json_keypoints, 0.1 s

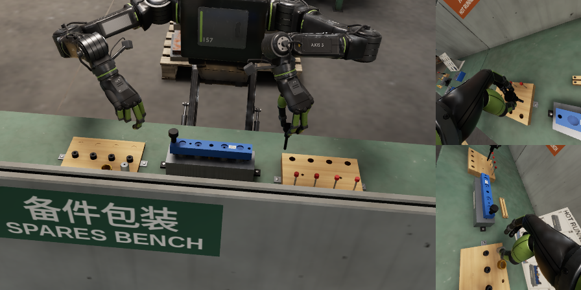R 506 -225 976, 0 0 -100, 57 82 0, 37, tips 15 21 124, 23 73 126, 6 73 125, -10 40 66, -22 39 59. L 516 215 1007, 0 0 -100, -77 -64 0, 20, tips 15 -29 124, 25 -63 126, 5 -64 125, -10 -43 56, -22 -42 51. Base. Camera 1545 74 1869, -73 -3 -68, -8 100 4
{"right": {"points": [505.5, -224.6, 1096.3, 489.7, -248.3, 976.2, 522.5, -201.4, 976.3], "thumb": [15.4, 20.9, 124.2], "index": [23.3, 72.9, 125.7], "middle": [6.1, 73.3, 125.1], "ring": [-10.1, 40.3, 66.1], "little": [-21.7, 39.4, 59.4]}, "left": {"points": [515.3, 214.9, 1126.6, 500.1, 202.4, 1006.6, 531.1, 227.8, 1006.7], "thumb": [15.4, -28.7, 124.4], "index": [24.6, -63.5, 126.0], "middle": [5.4, -64.1, 124.5], "ring": [-10.4, -42.5, 55.7], "little": [-22.0, -41.5, 50.9]}, "base": [0.0, 0.0, 0.000]}

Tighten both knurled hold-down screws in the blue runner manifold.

{"right": {"points": [505.2, -204.4, 1096.8, 493.0, -230.4, 976.8, 518.2, -178.6, 976.8], "thumb": [15.5, 20.6, 124.3], "index": [23.3, 73.1, 125.8], "middle": [6.1, 73.4, 125.1], "ring": [-10.1, 40.3, 66.0], "little": [-21.5, 39.4, 59.4]}, "left": {"points": [513.9, 200.6, 1128.2, 505.4, 191.3, 1008.2, 522.4, 210.4, 1008.2], "thumb": [18.2, -45.5, 119.4], "index": [22.5, -52.6, 122.8], "middle": [5.4, -57.8, 122.0], "ring": [-10.2, -42.4, 55.7], "little": [-21.5, -41.5, 50.8]}, "base": [-0.2, -0.3, 0.000]}
